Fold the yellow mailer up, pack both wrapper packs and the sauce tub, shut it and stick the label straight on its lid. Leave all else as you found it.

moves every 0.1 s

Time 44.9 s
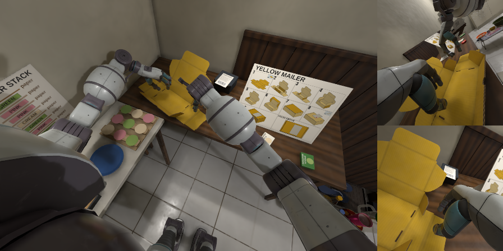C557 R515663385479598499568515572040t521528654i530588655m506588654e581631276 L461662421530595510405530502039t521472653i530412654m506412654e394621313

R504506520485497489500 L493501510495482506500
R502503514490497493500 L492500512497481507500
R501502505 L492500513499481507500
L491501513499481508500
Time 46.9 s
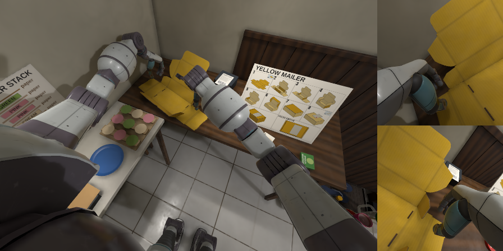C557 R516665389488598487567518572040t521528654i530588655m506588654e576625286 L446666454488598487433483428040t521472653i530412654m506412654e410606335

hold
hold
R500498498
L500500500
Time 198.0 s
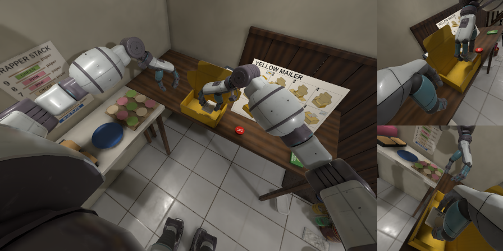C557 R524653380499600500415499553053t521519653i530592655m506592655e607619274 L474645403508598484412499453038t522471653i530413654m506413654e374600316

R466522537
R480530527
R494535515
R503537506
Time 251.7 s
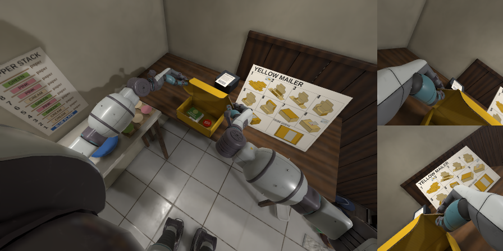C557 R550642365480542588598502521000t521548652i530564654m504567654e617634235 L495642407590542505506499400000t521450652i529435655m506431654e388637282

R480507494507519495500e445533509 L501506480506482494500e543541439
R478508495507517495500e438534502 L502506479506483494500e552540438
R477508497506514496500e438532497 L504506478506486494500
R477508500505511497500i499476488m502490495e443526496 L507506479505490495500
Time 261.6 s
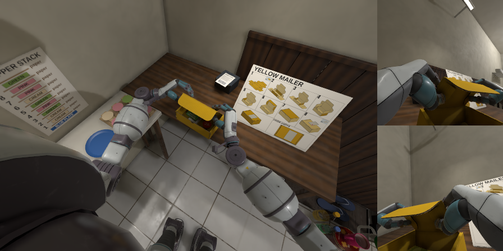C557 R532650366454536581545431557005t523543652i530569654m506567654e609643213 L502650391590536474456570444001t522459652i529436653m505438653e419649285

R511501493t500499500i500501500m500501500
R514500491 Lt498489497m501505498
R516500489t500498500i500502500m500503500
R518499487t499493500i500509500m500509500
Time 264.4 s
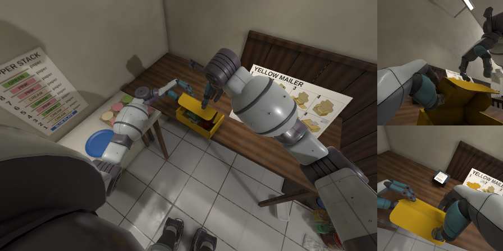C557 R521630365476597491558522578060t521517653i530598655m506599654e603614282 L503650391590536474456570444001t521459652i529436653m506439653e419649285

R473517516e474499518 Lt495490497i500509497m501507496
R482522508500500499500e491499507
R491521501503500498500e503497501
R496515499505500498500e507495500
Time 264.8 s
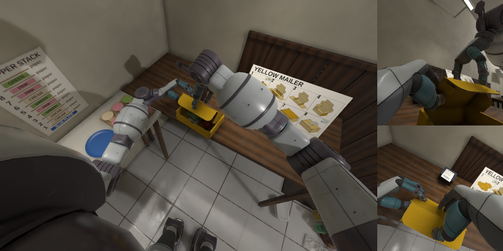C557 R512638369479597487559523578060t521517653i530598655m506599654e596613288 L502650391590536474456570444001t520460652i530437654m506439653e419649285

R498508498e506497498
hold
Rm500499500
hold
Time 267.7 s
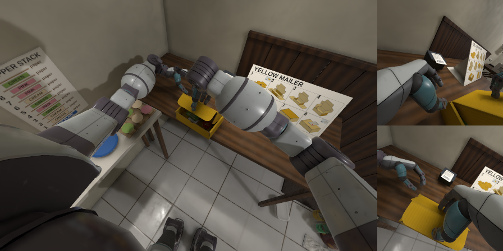C557 R512640369480597491559520578059t522518652i530598655m506598654e598612287 L504664416547552429420492441036t521471653i530414655m506414654e426616333

Rm499500500 L539524498493509512500
Rt500500501 L520511500
hold
hold
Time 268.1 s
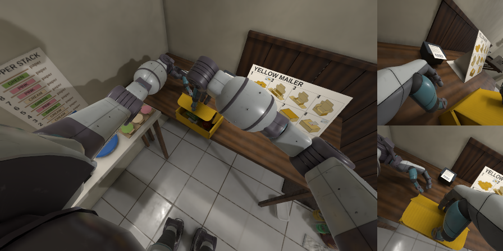C557 R512640369479597491559520578060t522518653i530598655m505599654e598612287 L511668415538552424417483447036t521471653i530414655m506414654e440609340

Rt499500500m501499500 L499499499
Rm501499500
hold
hold
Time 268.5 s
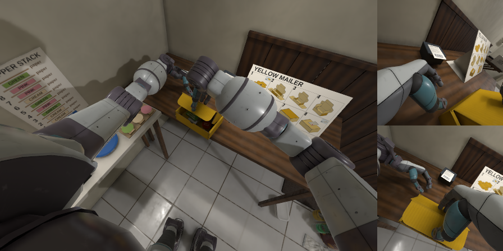C557 R512640369479597491559520578060t521517653i530598655m506598654e598612287 L511668415538553424417483446036t521471653i530414655m506414654e439610339

hold
L499499499
L499499499
L499499499
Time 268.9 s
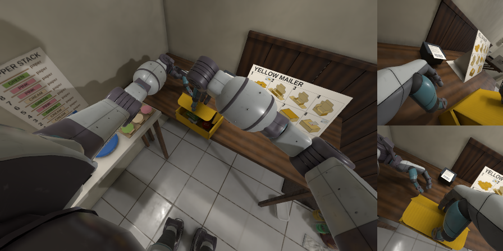C557 R512640369479597491559520578060t521518653i530598655m506598654e598612287 L511668415538553424417483446036t521471653i530414655m506414654e438610339

hold
hold
hold
L509503490t500497500i500503500m500502500
L518505479500501500500t500495500i500505500m500504500
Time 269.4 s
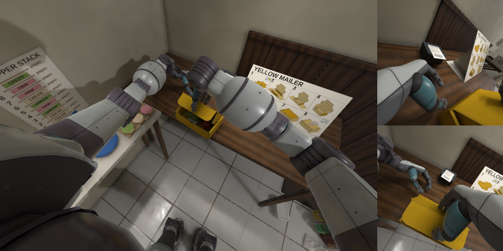C557 R512640369480597491559520578060t521518653i530598655m506598654e598612287 L512668414539553424417483446035t521470653i530414655m506414654e437612338

L523508471t500495500i500505500m500504500e489523482
L521506472499501500500t500495500i500505500m500504500e489519483
L516506473499501499500t500496500i500505500m500504500
R500502500501500499500 L510505474t500496500i500505500m500504500
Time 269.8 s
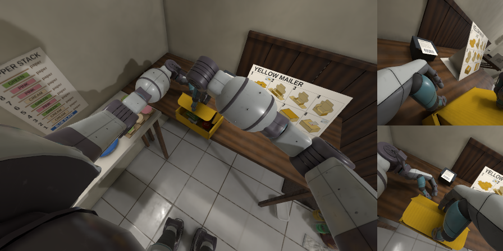C557 R512640369479597491559520578060t521518653i530598655m506598655e598612287 L520671402537552423416482448023t522464653i530421655m506419654e433620331

R501508500505501495500 L502503480t500496500i500506500m500504500
R501514499510502492500 L496501487500500500500t500496500i500506500m500504500
R500518498512502491500 L495500493t500496500i500506500m500504500
R499519498512502491500m500501500 Lt500497500i500506500m500504500
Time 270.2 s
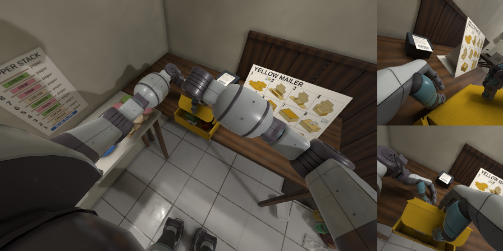C557 R513644369488599501561507579060t521517653i530598655m506598654e598614286 L520671396537553423416483448010t521457653i530428655m506424654e429624327

R499519500511501491500t501502500 Lt500497500i500506499m500504500
R499519500510500492500 Lt500497500i500506499m500505500
R500513500 Lt500497500i500504500m500505500
R501507500503500498500t502503500i500499500 L500501500t500498500m500505500
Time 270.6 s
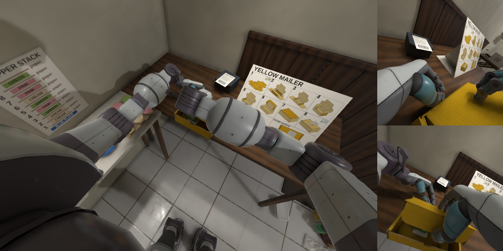C557 R512651369498599514561491578065t520513653i530598655m506600654e598616285 L520671396537552423416483448000t521452653i530435654m506430654e429624327

Rt502508500i500496500m500497500 Lt500498501m500505500
Rt501509500 Lt500497501m500504500
Lt500499500m501500500
Lt501492497i499507497m500503499
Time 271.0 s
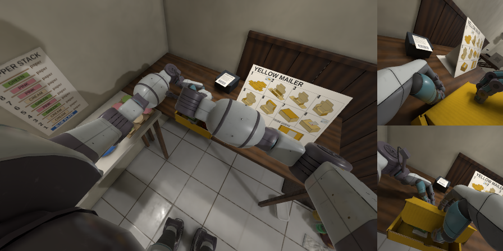C557 R513651369498599514561490578063t520514653i530595655m506600655e598616285 L520671396537552423416483448000t521450654i530434655m506435654e429624326

Lt502483494i499513495m500506498
Ri500498499 Lt504468485i499523489m501512494
R500503501500500500500 Lt505466483i499524488m501511494
R498507498504496497500e505498499 Lt506468484m501509495
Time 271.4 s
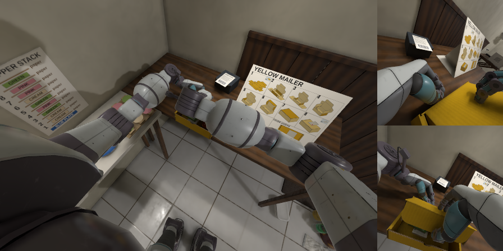C557 R513651369498599515561489578063t521514653i530595654m506600655e598616285 L520671396537552423416483448000t520446652i529436655m506439653e429624326

R495512495508492495500e508498497 Lt506468484
R494515492507493495500
R493515492
R492510498496499501500
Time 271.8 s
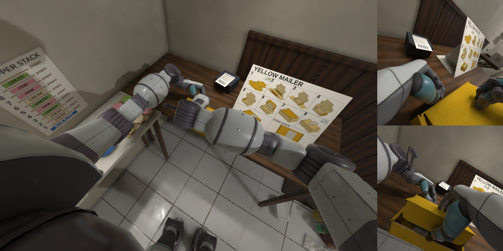C557 R511655367503597523554479581060t521517654i530595654m506601655e599616283 L520671396537552423416483448000t520446652i530436654m506439653e428624326

R491505506490500504500 L499500502500499500500
R492500512485500506500t501504499 L499501507500495500500
R493500512483500508500t501502500i500501501m500497500e489495511 L497501514500492500500
R496502509482500510500t500502500 L490494521500493500500
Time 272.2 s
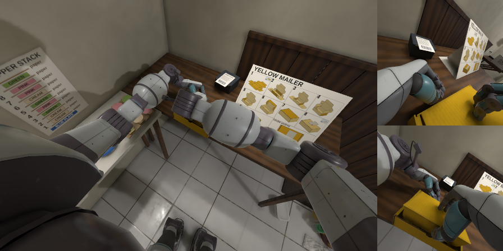C557 R508655369498600507555495583061t522516653i530594654m505601654e595615287 L520671399541552425419483444000t520446652i530436654m506439653e428624326

R498504506483500511500t500502500i500502500 L483484526
R499508503483500511500t500505500i500501500 L486486520
R499511501484500511500t500508500i500498500m501495500
R500508500490500508500t500501500i500503500m501498500
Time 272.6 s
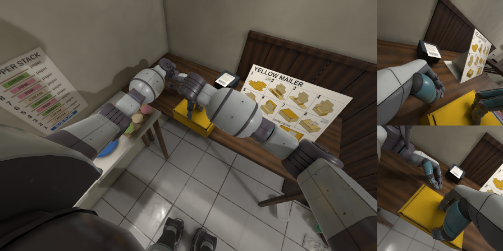C557 R507657369485598485554521582057t522519654i530595655m505598654e593616287 L515667406543552427421483441000t520446652i530436654m506439653e427621329

R500504499496500504500i500503500
R500498500501500499500
Ri500502500
hold
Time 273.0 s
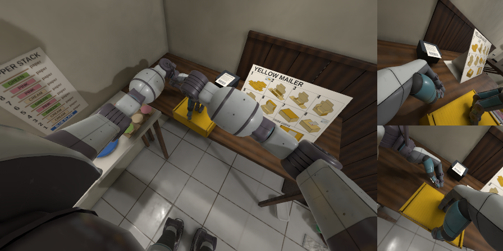C557 R506657369483597483554524581059t521518653i530598655m506598654e593616287 L515667406543553427421483441000t520446652i530436654m506439653e427621329

hold
L500501500
hold
R500500499499500501500
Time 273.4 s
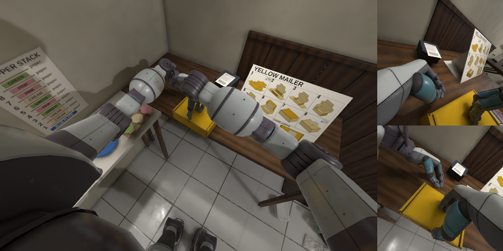C557 R506657369483597483554524581060t521518653i530598655m506598654e593616287 L515667406543553427421483441000t520446652i530436654m506439653e427621329

R499501499499500502500 L500501500499500500500
R499501499
R500501498 L501501500
R500500499
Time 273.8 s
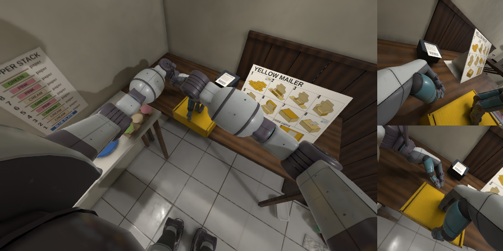C557 R506658368481597482553525581060t521518653i530598655m506598654e593617286 L515667406543552426421482441000t520446652i530436654m506439653e428621329

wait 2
R500501500
hold
R500500499
R499499498
hold
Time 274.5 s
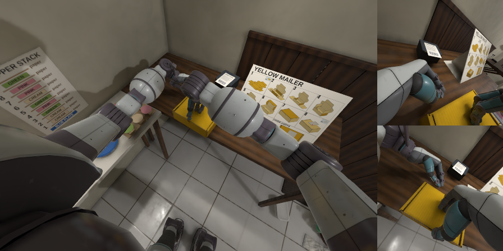C557 R506657368481597482553525581060t521518653i530598655m506598654e593617286 L515667406543552426421482441000t520446652i530436654m506439653e428621329

hold
hold
R500502500 L485488506507497498500t505470485i499522489m500508496
R500504500 L470476513514494496500t504483492i499511494m500500498
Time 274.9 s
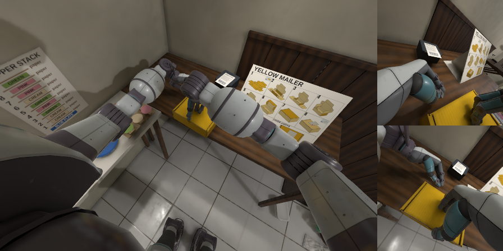C557 R506658368481597482553525581060t521518653i530598655m506598654e592617286 L514666406544554428421484440000t520446652i530436654m506439653e426621328

L459468516518492495500t502504499i500492500m500490501
L459468514518493496500t501515501i501488500m500483502
L458470513518496500500t501516502i501488500
Rm499501500 L457471513518499503500
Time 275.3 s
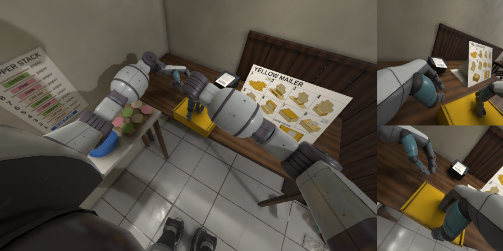C557 R506658368482597482553525581060t521518653i530599654m506598654e593617286 L498654414552568448427504432012t521457652i530425654m506424654e409622322

L459476509516504506500
L463482505514508508500
L469487502513511509500
Rm500501501 L474489500513513508500
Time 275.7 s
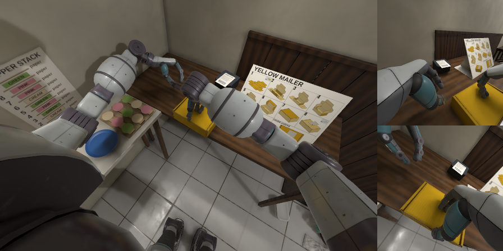C557 R506658368482597482553525581060t521518653i530598654m505598654e593617286 L483647417541582460420510440020t521462653i530422654m506422655e398616321

L478491498512514508500
L481492496512515507500
Rm501502501 L483493495511515507500
Ri500500501 L485495494511515507500e489487504
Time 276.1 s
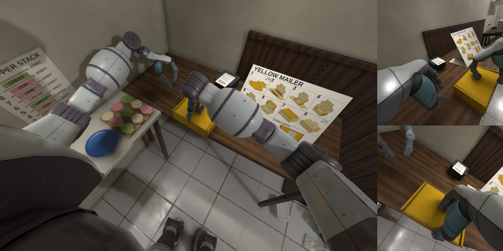C557 R506658368482597482553525581059t521518653i530598654m505598654e593617286 L474644416525592469409511459020t521462653i530422654m506422655e393611323

L487496493511515507500
L488496492511516506500
Rm500502500 L489497491510516506500
L490498491510516507500
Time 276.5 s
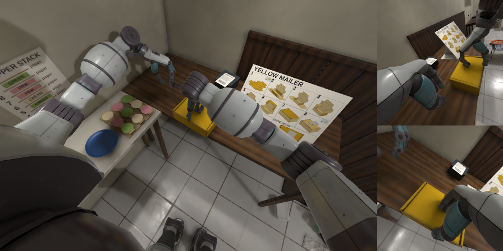C557 R506658368482597483553525581059t521518653i530598655m506598655e593617286 L468643413511597480402507481020t521462653i530422654m506422655e389607323

L491499490509516507500
Ri500501500 L493499489508516506500
Ri500501499 L495499493505510504500
L498500497502504502500
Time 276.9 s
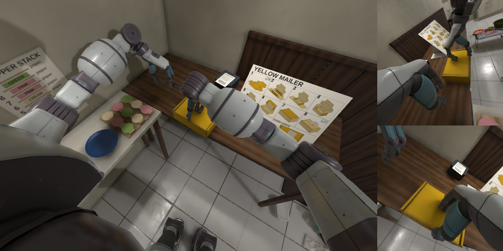C557 R506658368482597483553525581060t521518653i530598655m506599654e593617286 L465642409500600491400500502020t521462653i530422654m506422655e386605323

hold
hold
hold
hold
hold
